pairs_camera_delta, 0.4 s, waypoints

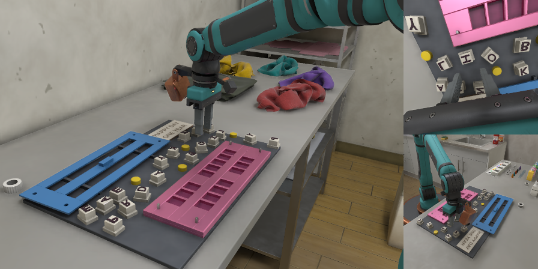R 5 -20 998, -3 92 40, -48 33 -81, 40. Camera 437, 4 -92 -40

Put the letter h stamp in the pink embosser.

position x=+29 y=+7 z=-11 rotation rx=+0.3 ry=-3.7 rz=-1.4
